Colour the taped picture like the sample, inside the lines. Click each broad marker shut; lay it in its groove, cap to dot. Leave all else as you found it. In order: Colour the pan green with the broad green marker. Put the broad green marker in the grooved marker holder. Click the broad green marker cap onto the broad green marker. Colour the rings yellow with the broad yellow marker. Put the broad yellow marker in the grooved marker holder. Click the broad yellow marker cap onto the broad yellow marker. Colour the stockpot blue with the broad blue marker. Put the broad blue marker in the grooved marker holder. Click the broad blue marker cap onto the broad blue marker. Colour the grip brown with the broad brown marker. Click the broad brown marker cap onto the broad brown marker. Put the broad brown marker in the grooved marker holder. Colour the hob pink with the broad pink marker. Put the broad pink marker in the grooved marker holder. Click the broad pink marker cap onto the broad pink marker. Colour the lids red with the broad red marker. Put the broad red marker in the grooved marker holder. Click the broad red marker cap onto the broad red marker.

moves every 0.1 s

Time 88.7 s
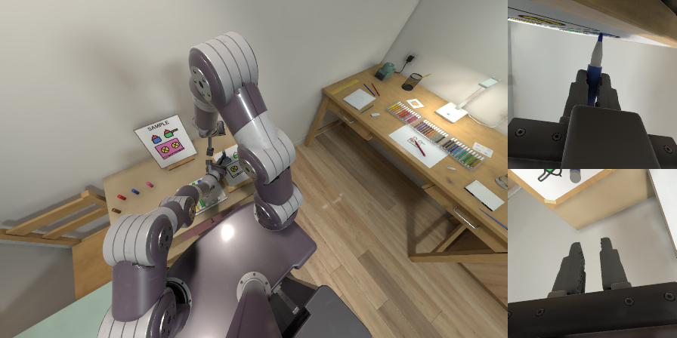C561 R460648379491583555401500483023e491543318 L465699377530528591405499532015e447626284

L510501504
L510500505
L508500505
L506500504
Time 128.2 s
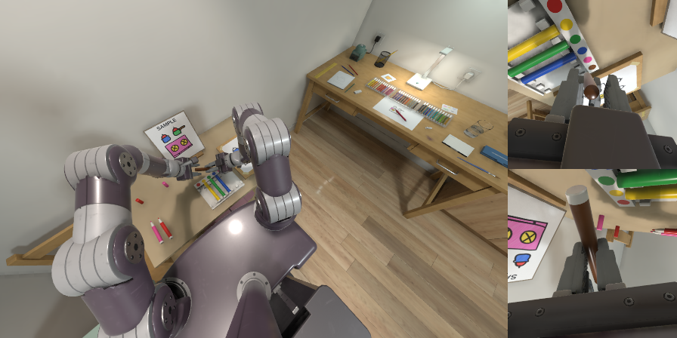C561 R443691357412547494525535410015e498597347 L435686350528586542479462590034e428576291

R513511506500501499500 L493481490500500501500
R518511506496507494500 L487479488502499504500
R520509503491512488500 L480482489504499508500
R518505500489515485500 L470491492506498516500e501490488
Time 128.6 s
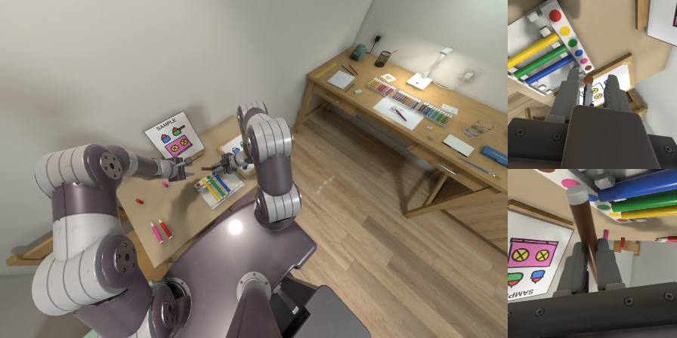C561 R451697359417556500517525405015e502597349 L428678346519586547481456588034e427569285

R515502498489517484500 L463500496506497522500
R515501497489519484500 L458509495501496526500
R518502496487523482500 L453519493490497528500
R521504495487527481500 L450527492480498527500
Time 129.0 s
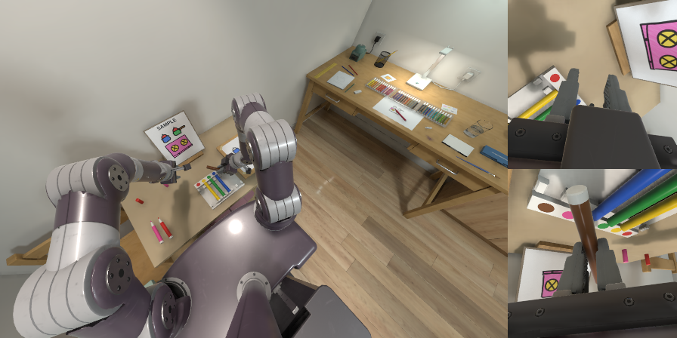C561 R457697359432573510494508400015e499587345 L412682345489589545493455589034e429573282

R522507496488529481500 L449533495476501526500
R522509496489530482500 L453536496475504522500e494539533
R523510496490532483500 L461533496476507517500
R522511494491532484500 L471525495480507512500
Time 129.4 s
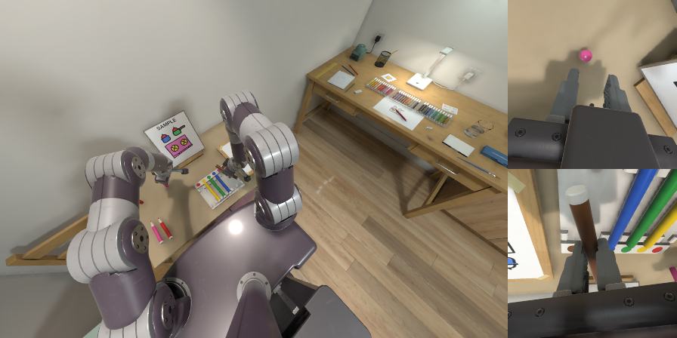C561 R468702357464591521446498416015e494581337 L391698342461592510511493599034e426587295

R520512494492529487500 L484513496489505506500
R516510495495523490500 L495503498496502503500
R509505496497512495500
hold
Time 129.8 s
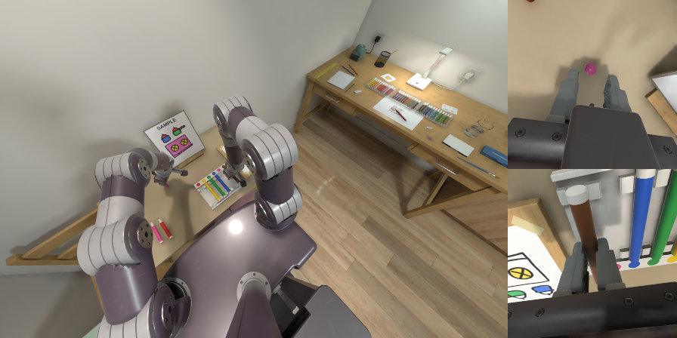C561 R473705356480595522426500433015e490582334 L388700342458591505514500599034e425592298

hold
L500500499
hold
hold
R499505501
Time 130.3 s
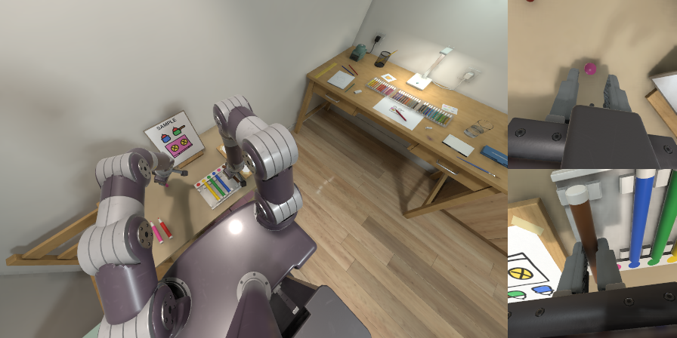C561 R473705356480595522426500433015e490582334 L388700342458591505514500599034e426593298

R499512503500501499500
R499513503
R500511501
R501510499 L500499499
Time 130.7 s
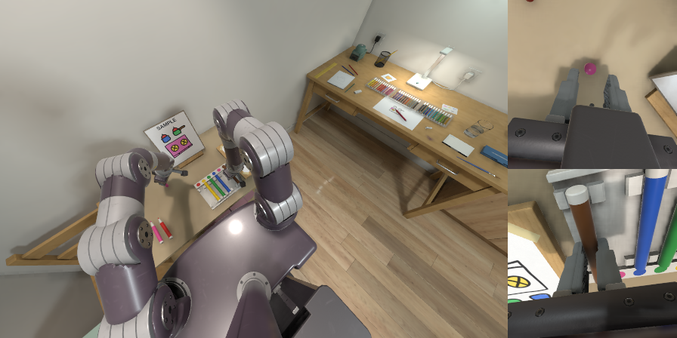C561 R472711357481596522425500433015e488587336 L388700342458591505514500599034e426593298

R500509499
R500506499
hold
hold
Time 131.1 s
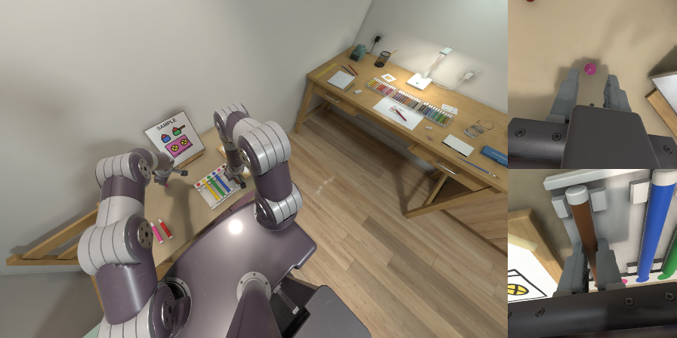C561 R472714358481596522425500433015e488590337 L388700342458591506514500599034e425593298

hold
R500500499500500500510
R500500499500500500508
R500499499
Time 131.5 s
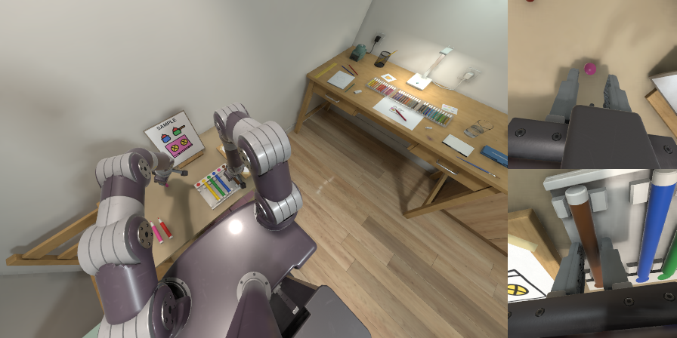C561 R472714358481596522425500433024e488590337 L388700342458591506514500599034e425593298

R500492499e502494496 L501488495500499505500
R500482499e505485491 L502471490499499512500
R496478494499500500500e500480490 L504457487501500517500e511486498
R489480486497499499500 L503451485505501518500e521468485
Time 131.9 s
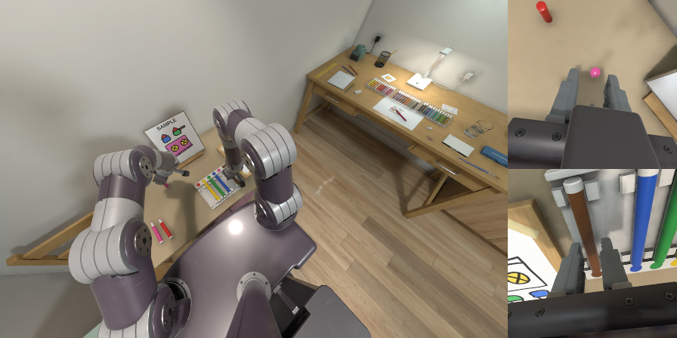C561 R471707356481596521425500433023e489584334 L389688338442581506513502599034e431586296

R478487477494498498500 L501451486514504515500e514464476
R467494468491498497500 L498456490522508509500
R464499463491498495500 L497464492526512500500
R464500463492498494500 L497468493526515492500
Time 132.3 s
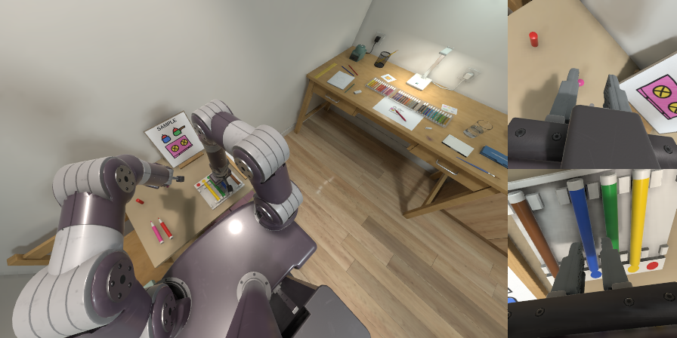C561 R457705343486599509427496432023e478581328 L388671335439569539527471592034e434572281

R465501463494498492500 L499473491516514483500
R466502463496499490500 L501478488501512474500
R466501463498499489500e462505470 L500478484490509470500e489486480
R466501463500500489500 L499475480486506470500
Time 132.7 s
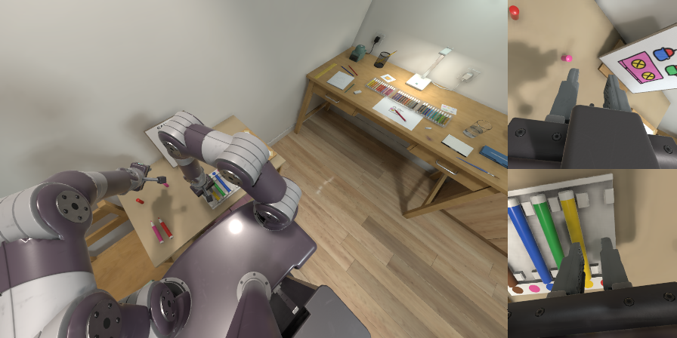C561 R442705328502600505428504431023e461581318 L389662331474584548527458587034e428562264

R466501464503501491500 L492472466480499472500
R465500464506501495500 L491469462480492478500
R464500465507500499500 L488477459479487489500
R463499466508501502500 L487484460481485497500
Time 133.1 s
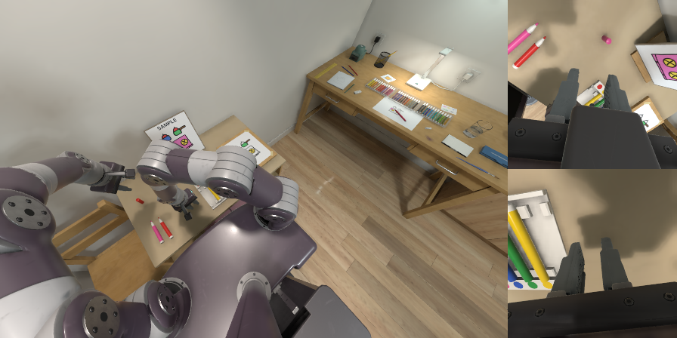C561 R427706313509599514428516433023e452585301 L384650315494598520506480598034e424555258

R463499466507501505500 L491491471486489501500
R463499465506501507500 L497496487
R463499464505500507500
R464499463503500507500
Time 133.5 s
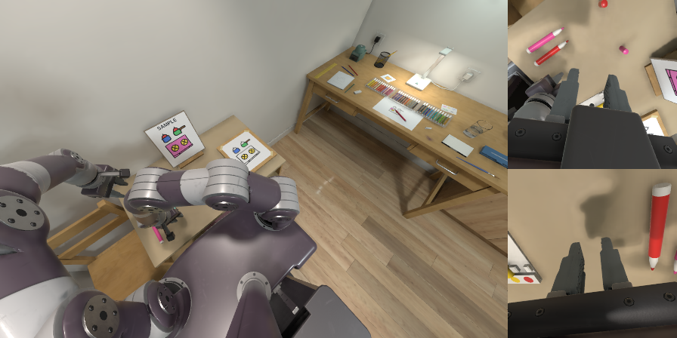C561 R410705297501597523426516435023e449590287 L382649310492599511499489599034e424553257

R465498462502500506500
R466498462501500505500
R469498464
R473498467500500502500
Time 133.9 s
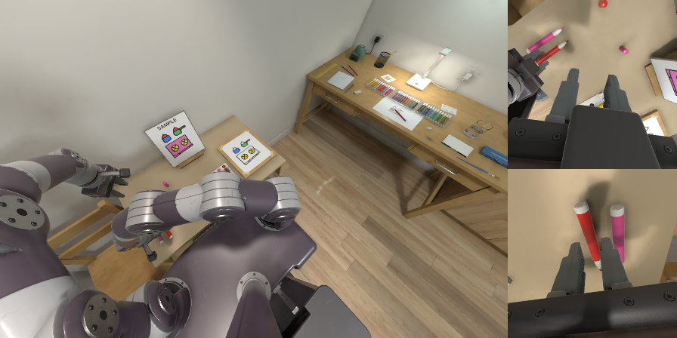C561 R396704282496597525424513436023e446597276 L383649310492599511500489599034e424553258

R483498478
R493499491
R500499499500499500500
hold
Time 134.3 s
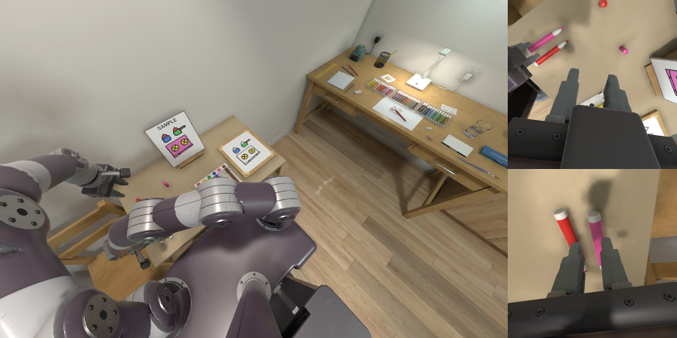C561 R393704278495597525425513435023e446601273 L383649310492599511500489599034e424553258

R501499500
hold
hold
L503499501
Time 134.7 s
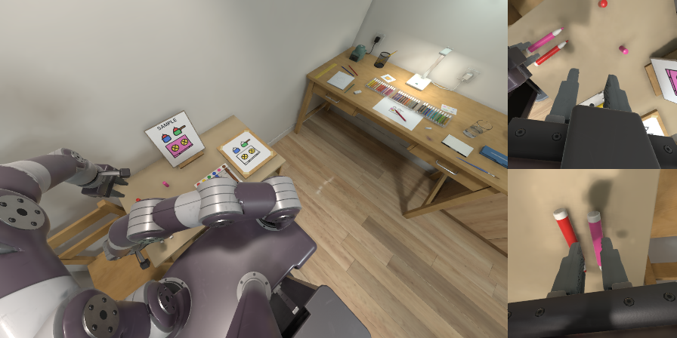C561 R393704277495597525425513435023e446601273 L383649310492599511500489599034e424553258

hold
hold
hold
R493506508500501501500
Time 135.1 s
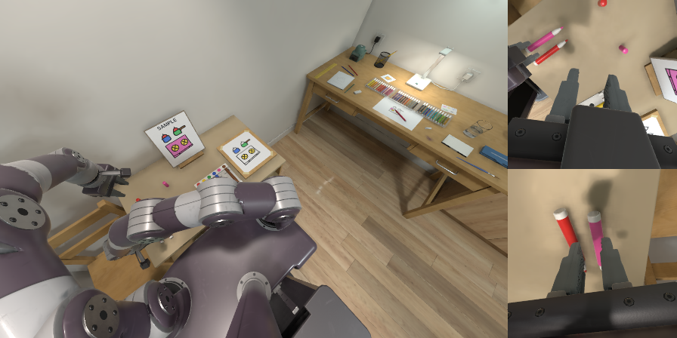C561 R392704278495597525425513435023e445601273 L383649310492599511500489599034e424554258

R485514516
R485517518
R487516515
R491516511500500501500
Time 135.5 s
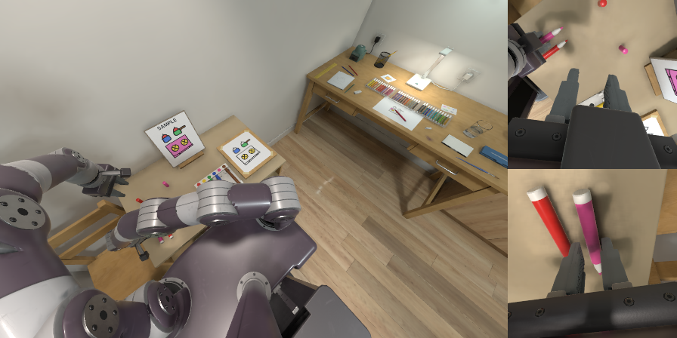C561 R386712285495597525424513436023e443612277 L383649310492599511500489599034e424553258

R495514507
R498507503
hold
hold
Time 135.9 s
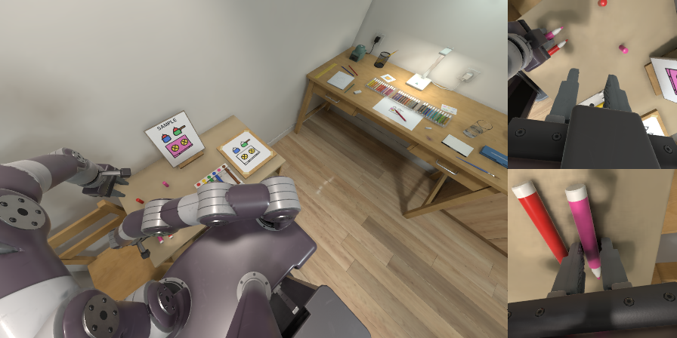C561 R385715286495597525424512436023e442617278 L383649310492599511500489599034e424553258

R500500500500500500477 L501499500
hold
hold
hold
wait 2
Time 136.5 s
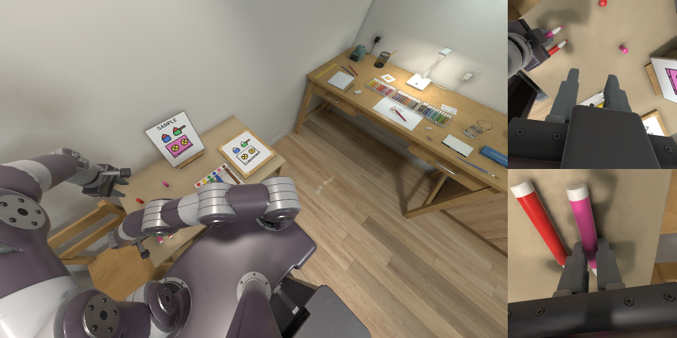C561 R384715286495597525424512436015e442617278 L383649310492599511500489599034e424553258

R503490502500498501500
R506480506499494501500
R513472514497484502500
R522469523497473503500
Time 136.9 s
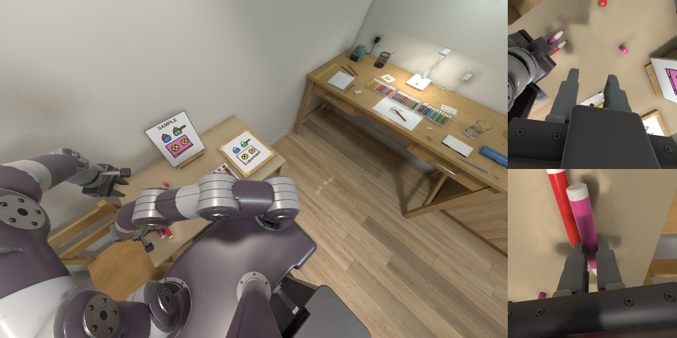C561 R388706290488597521436508423015e444605281 L383649310492599511500489599034e424553258

R528469528498467505500
R530471531499465506500
R530472532502464507500
R530473532504464508500 L501502501
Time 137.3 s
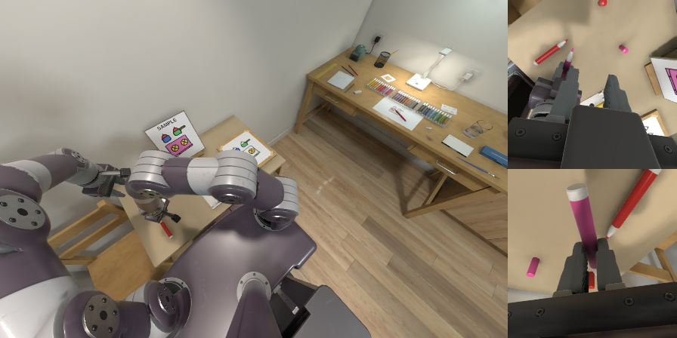C561 R400694303469595511483506402015e453582292 L383649310492599511500489599034e424553258

R531475532506464508500 L503514508500505503500
R532478533508465508500 L504527516501511506500
R533480534510466508500 L505536522501514508500
R533482535512467509500 L506540525501516509500
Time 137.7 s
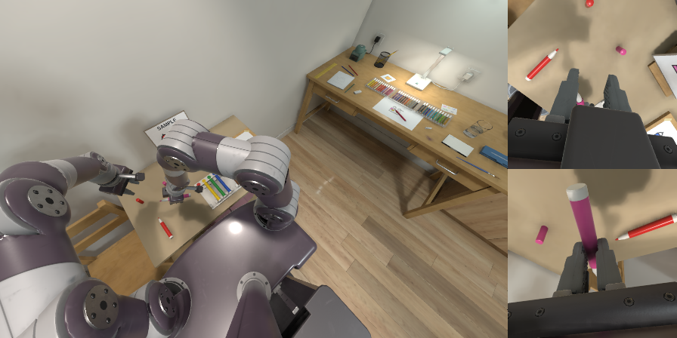C561 R411685316456590503527517405015e469573304 L384660316487598513513489599034e422559264

R534484536514468508500 L505542526501516510500
R534486536515469508500 L505542526502516510500
R534489536516469508500 L505542526502516510500
R534491537517471509500 L505542525501515510500
